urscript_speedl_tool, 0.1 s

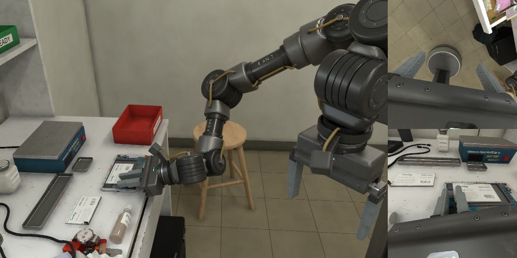R -208 627 833, -95 28 15, 7 -27 96, 15. L 202 382 430, 0 100 0, -65 0 76, 110. Camera 656, 0 49 87, 100 1 0

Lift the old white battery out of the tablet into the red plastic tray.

speedl(in_tool([0.008, 0.011, 0.002, -0.01, -0.20, 0.08]), a=5) # right
rq_move(126) # right
speedl(in_tool([0.000, 0.000, 0.000, 0.00, 0.00, 0.00]), a=5) # left
rq_move(0) # left
